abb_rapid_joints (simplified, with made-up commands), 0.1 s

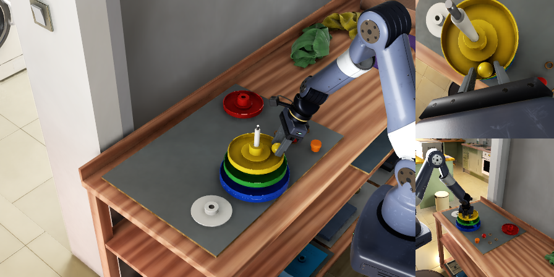R joints 27 39 104 42 31 85, 478 -122 131, 34 22 -91, 55 -84 0, 43. Torso joints 524. Base. Camera 63 1135 1280, 35 -67 -65, -89 -46 0
MoveAbsJ [26.6,38.6,104.4,42.2,31.3,84.7], v10, fine, tool0;
g_MoveTo 42.7;
Set_torso [523.5];
Set_base [0.0,0.0,0.0];

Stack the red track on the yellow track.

MoveAbsJ [27.4,35.0,104.4,40.9,33.4,88.4], v150, fine, tool0;
